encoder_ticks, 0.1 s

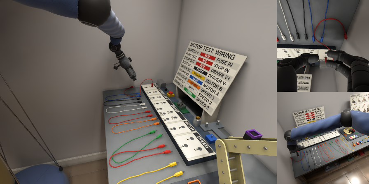R joints 73 10 -98 77 -67 -42 73, 892 73 132, 46 -8 -88, 18 98 1, 19, tips 0 -22 159, 15 20 160, -15 20 160. Torso joints 933. Base. Camera 543 -840 538, 34 81 -47, 92 -39 0
2877,2167,938,2929,1284,1575,2875,19,0,-22,159,15,20,160,-15,20,160,933,0,0,2048

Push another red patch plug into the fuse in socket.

2889,2131,940,2875,1205,1693,2764,19,0,-21,158,15,20,160,-15,20,160,933,0,0,2048
